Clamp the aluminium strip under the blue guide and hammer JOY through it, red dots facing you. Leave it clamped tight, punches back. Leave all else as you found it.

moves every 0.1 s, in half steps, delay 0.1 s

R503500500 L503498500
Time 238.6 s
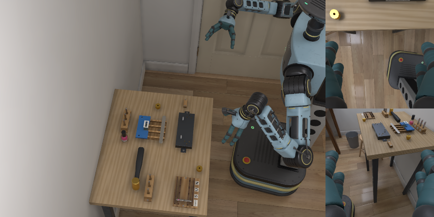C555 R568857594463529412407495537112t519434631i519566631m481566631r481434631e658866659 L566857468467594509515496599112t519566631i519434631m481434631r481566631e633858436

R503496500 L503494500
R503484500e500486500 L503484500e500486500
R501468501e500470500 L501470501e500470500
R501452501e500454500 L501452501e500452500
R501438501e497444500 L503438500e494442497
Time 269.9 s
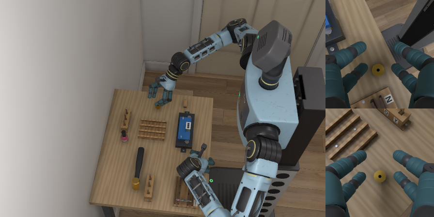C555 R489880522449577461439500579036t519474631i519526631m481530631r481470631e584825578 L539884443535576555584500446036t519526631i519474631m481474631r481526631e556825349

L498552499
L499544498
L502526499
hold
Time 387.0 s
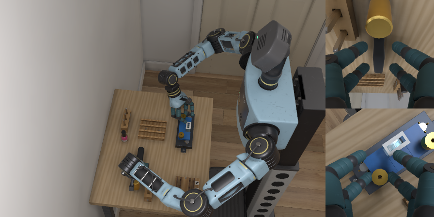C555 R523885501538587467434500424036t519474631i519526631m481518630r481482630e561830568 L469882433504594535400501509032t519524631i519476631m481476631r481524631e525811366

R500498500500510500500
R500498500500522500500
R499498498500532500500
R499498498501540502500
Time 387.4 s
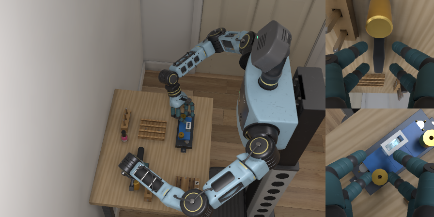C555 R523885501535586463427500431036t519474631i519526631m481518630r481482630e563830569 L469882433504594535400501509032t519524631i519476631m481476631r481524631e525811366

R499498498501544502500
R498498499500548500500
R498498499500550500500
R498498499500550500500
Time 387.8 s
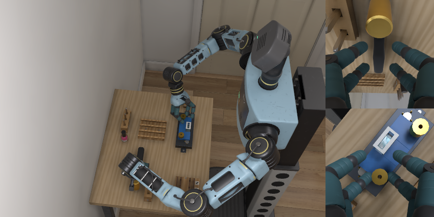C555 R522885501522587455410500456036t519474631i519526631m481518630r481482630e568829573 L469882433504594535400501509032t519524631i519476631m481476631r481524631e525811366

R498498499500548500500
R499498496500546500500
R499498496500542500500
R499498496500534500500
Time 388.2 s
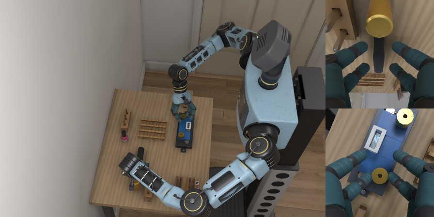C555 R521885500512587452403500477036t519474631i519526631m481518630r481482630e574827575 L469882433504594535400501509032t519524631i519476631m481476631r481524631e525811366

R499498498500524500500
hold
hold
hold
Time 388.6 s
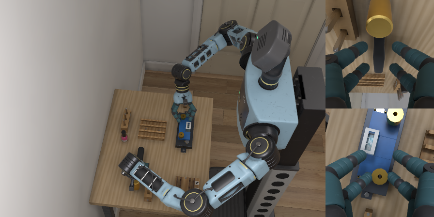C555 R521885500507587450401500487036t519474631i519526631m481518630r481482630e575826576 L469882433504594535400501509032t519524631i519476631m481476631r481524631e525811366

hold
R502500499501504502500
R500500500501510502500
R499498498500518500500
R499498498500526500500
R498498499500532500500
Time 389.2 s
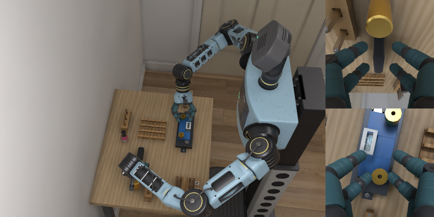C555 R521885500503587450400500493036t519474631i519526631m481518630r481482630e577825577 L469882433504594535400501509032t519524631i519476631m481476631r481524631e525811366

R498500499500534500500
R498498501500528500500
R500498500501520502500
hold
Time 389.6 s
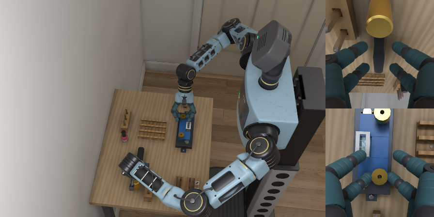C555 R520885500495587451401500511036t519474631i519526631m481518630r481482630e579824578 L469882433504594535400501509032t519524631i519476631m481476631r481524631e525811367

hold
R501500496498502501500
hold
hold
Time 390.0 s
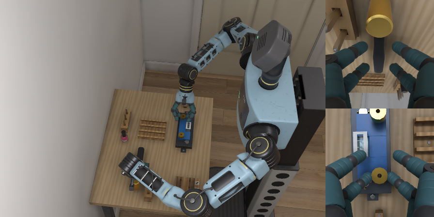C555 R520885500493587451401500514036t519474631i519526631m481518630r481482630e580824578 L469882433504594535400501509032t519524631i519476631m481476631r481524631e525811367

R501498496500500500500
hold
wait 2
R501500496500504500500
R499500496500508500500
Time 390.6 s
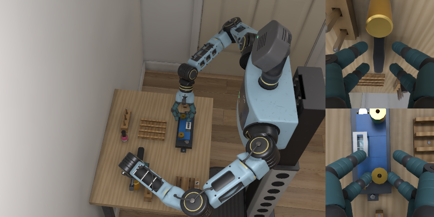C555 R520885500493587451401500514036t519474631i519526631m481518630r481482630e580824578 L469882433504594535400501509032t519524631i519476631m481476631r481524631e525811367

R499498496500518500500
R499498496500526500500
R499498496501532502500
R497498497501532502500
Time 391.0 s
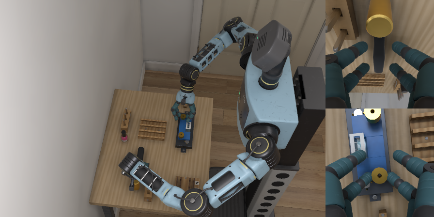C555 R520885501487587452404500526036t519474631i519526631m481518630r481482630e582824579 L469882433504594535400501509032t519524631i519476631m481476631r481524631e525811367

R497498497499526502500
R496498495498520501500
hold
R498500494
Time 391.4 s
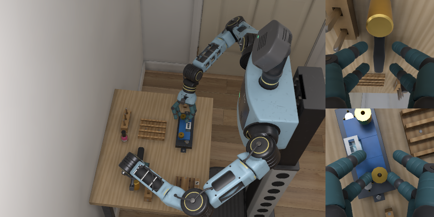C555 R520885501481587454408500538036t519474631i519526631m481518630r481482630e583823579 L469882433504594535400501509032t519524631i519476631m481476631r481524631e525811367

hold
hold
hold
Rt500501500i500497500m500500501r500500501
Rt500505499i500492498m500495499r500505499
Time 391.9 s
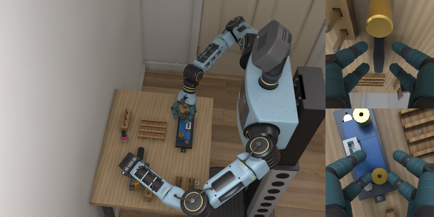C555 R520885501481586454408500539035t519474631i519526631m481518630r481481630e583823579 L469882433504594535400501509032t519524631i519476631m481476631r481524631e525811367

R499500498500498500500t500508498i500488497m500490497r500510497
R501500498500494500500t500501501i500501501m500507501r500495501
R501500498500486500500m500508501r500494501
R503500497500476500500m500509501r500494501
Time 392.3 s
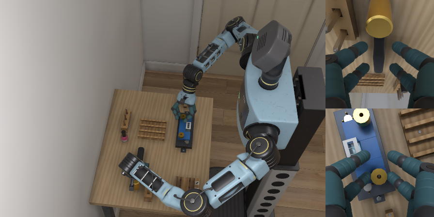C555 R519885500483586453406500535029t519477631i519522631m481523631r481477631e583824579 L469882433504594535400501509032t519524631i519476631m481476631r481524631e525811367

R504500499500466500500m500504500r500497500
R506498498501458502500i500501500m500500501r500500501
R506498500501454502500m500498500r500501500
R506498498500452500500
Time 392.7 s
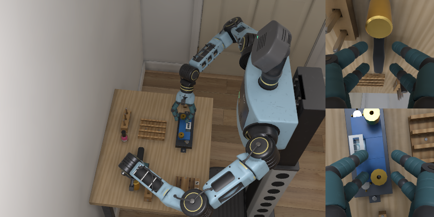C555 R520885500492587451401499516031t519477631i519524631m481525631r481475632e580824578 L469882433504594535400501509032t519524631i519476631m481476631r481524631e525811366

R506500498500452500500
R506500498500454500500
R506498500500454500500
R506498500500454500500
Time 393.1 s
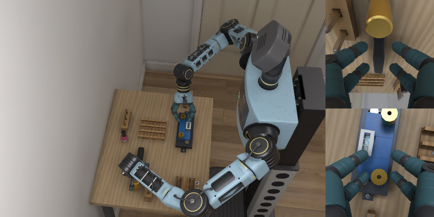C555 R521885500505586450401499489031t519477631i519524631m481524631r481476631e576826577 L469882433504594535400501509032t519524631i519476631m481476631r481524631e525811366

R504498501500454500500
R504500501500456500500
R504500501502464499500
R504498499502474499500
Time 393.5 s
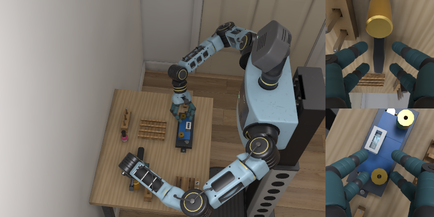C555 R522885500518586453407500464031t519477631i519524631m481524631r481476631e571828574 L469882433504594535400501509032t519524631i519476631m481476631r481524631e525811366

R504498499500484500500
hold
hold
hold
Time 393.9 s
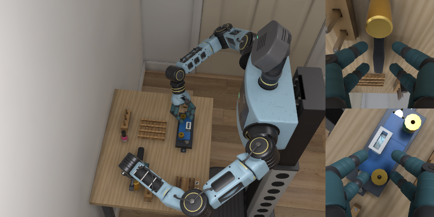C555 R522885500521586454409500458031t519477631i519524631m481524631r481476631e570828573 L469882433504594535400501509032t519524631i519476631m481476631r481524631e525811366

hold
Rm500492501r500507502
Rm500485496r500516496
Rm500485495r500516495
Rm500485495r500507499
Rm500485495r500515495
hold
